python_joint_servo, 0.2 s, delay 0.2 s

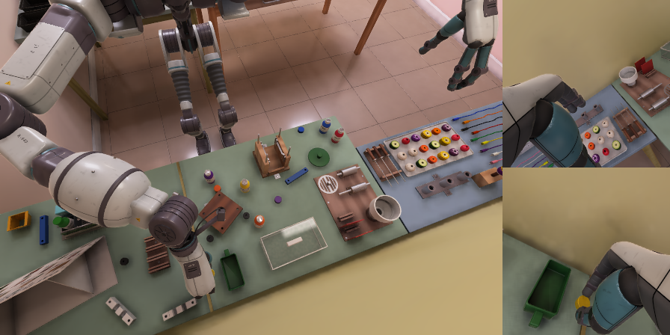R joints 124 33 -99 85 55 -62 68, 928 -103 52, 0 0 -100, 100 -6 0, 8, tips 21 38 153, 23 78 155, 9 54 87. L joints 99 100 -46 102 95 -70 6, 599 660 324, 0 0 -100, -100 0 0, 119, tips 22 14 152, 30 -130 154, 6 -130 154. Torso joints 292. Base. Camera 957 14 767, -41 12 -91, 27 96 0
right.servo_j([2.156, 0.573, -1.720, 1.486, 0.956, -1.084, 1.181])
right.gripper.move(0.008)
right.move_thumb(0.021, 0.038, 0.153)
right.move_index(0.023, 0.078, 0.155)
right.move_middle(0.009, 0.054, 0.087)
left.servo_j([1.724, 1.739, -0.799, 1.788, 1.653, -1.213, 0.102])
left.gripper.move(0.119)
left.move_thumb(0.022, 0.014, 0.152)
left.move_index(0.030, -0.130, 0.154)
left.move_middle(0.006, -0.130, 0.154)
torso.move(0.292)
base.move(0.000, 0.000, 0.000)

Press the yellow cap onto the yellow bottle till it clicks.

right.servo_j([2.228, 0.625, -1.693, 1.662, 1.047, -1.076, 1.036])
right.gripper.move(0.000)
right.move_thumb(0.022, 0.047, 0.151)
right.move_index(0.024, 0.070, 0.153)
right.move_middle(0.009, 0.054, 0.081)
